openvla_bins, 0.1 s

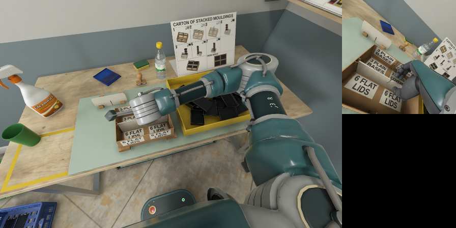R -106 8 571, 0 54 84, -23 -82 52, 26, tips 15 26 124, 24 68 125, 6 67 125, -10 41 66, -21 39 59. Base. Camera 575, 0 -56 -83

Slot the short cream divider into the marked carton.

122 120 123 128 128 128 69 128 128 128 128 128 128 128 128 128 128 128 128 128 128 128 128 128 128
